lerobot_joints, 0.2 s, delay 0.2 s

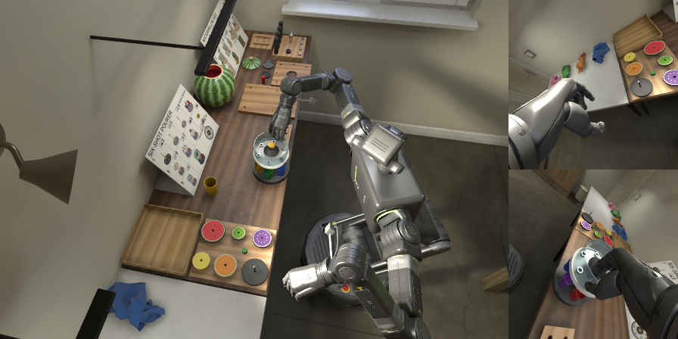R joints 138 95 -104 122 122 -72 -32, 365 -315 169, 9 10 -99, 48 87 13, 4, tips 16 34 124, 20 54 126, 4 51 124, -13 49 122, -28 52 109. L joints 126 70 -67 107 90 -103 36, 434 349 320, 0 0 -100, -100 0 0, 33, tips 15 -13 125, 15 -80 126, 6 -43 74, -10 -41 66, -22 -39 59. Torso joints 174. Base. Camera 567 596 1314, -5 -55 -83, -99 13 -3
{"right_j1.pos": 137.6, "right_j2.pos": 94.9, "right_j3.pos": -104.0, "right_j4.pos": 121.6, "right_j5.pos": 121.9, "right_j6.pos": -72.2, "right_j7.pos": -31.8, "right_grip.pos": 4, "right_thumb_x.pos": 16.3, "right_thumb_y.pos": 33.9, "right_thumb_z.pos": 124.4, "right_index_x.pos": 20.5, "right_index_y.pos": 54.3, "right_index_z.pos": 126.1, "right_middle_x.pos": 4.1, "right_middle_y.pos": 50.7, "right_middle_z.pos": 123.6, "right_ring_x.pos": -12.9, "right_ring_y.pos": 49.5, "right_ring_z.pos": 121.7, "right_little_x.pos": -27.7, "right_little_y.pos": 52.2, "right_little_z.pos": 109.2, "left_j1.pos": 126.2, "left_j2.pos": 69.9, "left_j3.pos": -66.7, "left_j4.pos": 107.2, "left_j5.pos": 90.3, "left_j6.pos": -103.3, "left_j7.pos": 36.5, "left_grip.pos": 35, "left_thumb_x.pos": 14.7, "left_thumb_y.pos": -13.4, "left_thumb_z.pos": 124.6, "left_index_x.pos": 15.1, "left_index_y.pos": -80.0, "left_index_z.pos": 125.9, "left_middle_x.pos": 6.0, "left_middle_y.pos": -43.5, "left_middle_z.pos": 74.3, "left_ring_x.pos": -10.0, "left_ring_y.pos": -40.7, "left_ring_z.pos": 65.7, "left_little_x.pos": -21.7, "left_little_y.pos": -39.3, "left_little_z.pos": 59.2, "t1.pos": 174.4, "forward.pos": 0.0, "left.pos": 0.0, "turn_left.pos": 0.0}

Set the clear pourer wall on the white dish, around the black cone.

{"right_j1.pos": 140.2, "right_j2.pos": 92.3, "right_j3.pos": -98.4, "right_j4.pos": 119.4, "right_j5.pos": 125.3, "right_j6.pos": -77.7, "right_j7.pos": -27.6, "right_grip.pos": 47, "right_thumb_x.pos": 15.6, "right_thumb_y.pos": 11.4, "right_thumb_z.pos": 124.4, "right_index_x.pos": 20.4, "right_index_y.pos": 77.7, "right_index_z.pos": 125.1, "right_middle_x.pos": 4.1, "right_middle_y.pos": 73.8, "right_middle_z.pos": 125.2, "right_ring_x.pos": -13.0, "right_ring_y.pos": 76.9, "right_ring_z.pos": 121.6, "right_little_x.pos": -27.6, "right_little_y.pos": 75.6, "right_little_z.pos": 110.2, "left_j1.pos": 126.2, "left_j2.pos": 69.9, "left_j3.pos": -66.7, "left_j4.pos": 107.3, "left_j5.pos": 90.3, "left_j6.pos": -103.4, "left_j7.pos": 36.5, "left_grip.pos": 35, "left_thumb_x.pos": 14.5, "left_thumb_y.pos": -13.5, "left_thumb_z.pos": 124.6, "left_index_x.pos": 15.2, "left_index_y.pos": -79.5, "left_index_z.pos": 125.9, "left_middle_x.pos": 6.1, "left_middle_y.pos": -43.5, "left_middle_z.pos": 74.4, "left_ring_x.pos": -10.0, "left_ring_y.pos": -40.4, "left_ring_z.pos": 65.1, "left_little_x.pos": -21.4, "left_little_y.pos": -39.4, "left_little_z.pos": 59.3, "t1.pos": 174.4, "forward.pos": -0.1, "left.pos": -0.1, "turn_left.pos": 0.0}
